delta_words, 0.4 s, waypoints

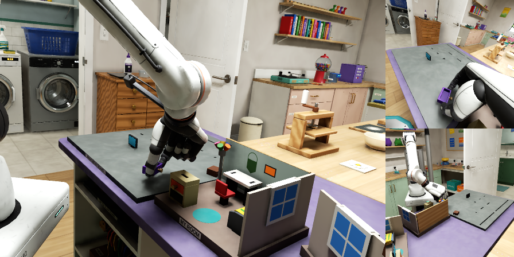R -59 316 784, -32 94 15, 38 -2 93, 24, tips 22 34 176, 21 97 178, 9 62 95, -14 57 84, -30 58 76. Base. Camera 378, 2 26 96, 100 -10 0

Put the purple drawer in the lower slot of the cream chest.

R up 6 tipaway 0 close 15t501515497i502486497m500501495r499502496l500501497 B500500500
